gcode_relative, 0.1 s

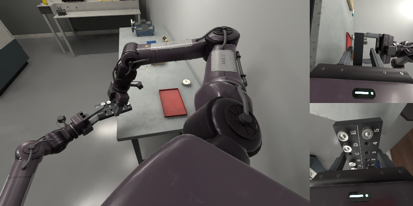R 496 -280 145, 29 32 -90, -89 43 -13, 80. L 516 -226 150, -9 -100 -4, -17 -3 98, 46. Camera 102 -68 631, 38 -54 -75, -82 -58 0

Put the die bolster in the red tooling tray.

T1 G91 G1 X0.0 Y0.0 Z0.0 A0.0 B0.0 C0.0 S69.8
T2 G91 G1 X0.7 Y6.7 Z0.5
